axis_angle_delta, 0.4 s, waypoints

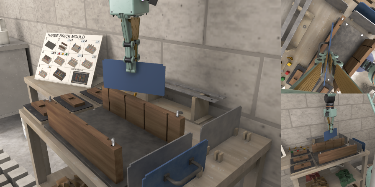R 726 -39 246, 1 1 -100, -94 -34 -1, 3. Base. Camera 163 -610 448, 68 65 -35, 69 -73 -2

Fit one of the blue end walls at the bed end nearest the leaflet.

position: -3.6 9.4 -0.1; rotation: 0.01 0.01 1.00 27.9; gripper: 0.0
base: 0.0 0.0 0.0
